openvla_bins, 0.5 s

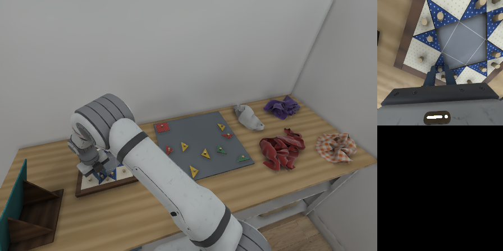R -403 228 828, 0 72 69, 63 -54 57, 22. Base. Camera 1577, 0 -73 -68

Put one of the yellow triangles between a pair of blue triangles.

149 102 121 128 146 145 50 128 128 128
